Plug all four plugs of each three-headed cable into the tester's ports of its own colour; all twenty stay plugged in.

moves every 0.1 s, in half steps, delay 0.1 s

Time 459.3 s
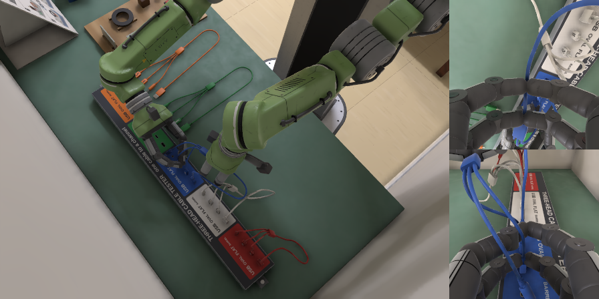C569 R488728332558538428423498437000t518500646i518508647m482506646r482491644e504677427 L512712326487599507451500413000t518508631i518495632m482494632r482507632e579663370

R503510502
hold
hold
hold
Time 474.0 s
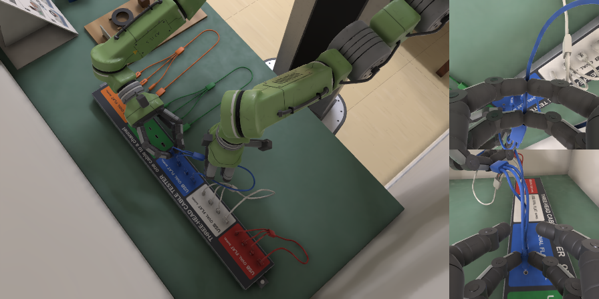C569 R484726339561530427423502437025t518480647i518520647m482510648r482491648e501677430 L510713327485599501497500400000t518509631i518495632m482493632r482507632e579667372

R500502503
R502500501498500499500
hold
hold
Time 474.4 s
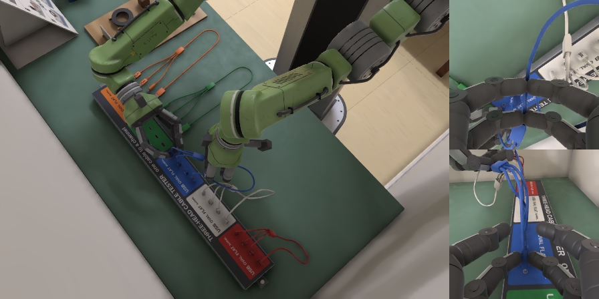C569 R483726339561528426423502436025t518480647i518520647m482510648r482491648e500676429 L509713327485599501497500400000t518509631i518495632m482493632r482507632e579667372

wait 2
R503500502
hold
R504500501
hold
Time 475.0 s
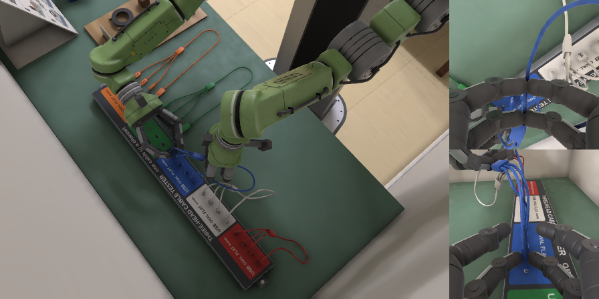C569 R483726339561528426423502436025t518480647i518520647m482510648r482491648e500676429 L509713327485599501497500400000t518509631i518495632m482493632r482507632e579667372

hold
R502498501
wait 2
R502500501
R502502501
R502504501
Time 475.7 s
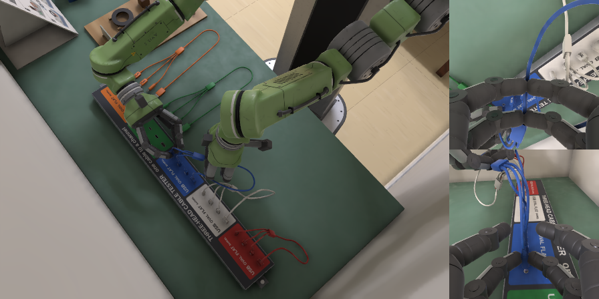C569 R483727339561528426423502436025t518480647i518520647m482510647r482491648e500676429 L509713327485599501497500400000t518509631i518495632m482493632r482507632e579667372

hold
R502502501m500497499r500502498
R503504502m500496498r500503497
Rm500494497r500505496
